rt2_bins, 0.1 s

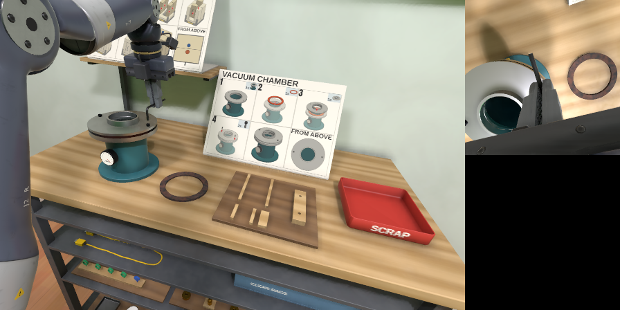R 586 -60 202, 14 -5 -99, -24 -97 2, 4. Base. Camera -45 -267 405, 88 -2 -48, 2 -100 8

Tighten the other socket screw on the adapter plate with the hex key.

0 128 125 128 128 128 109 255 128 128 128
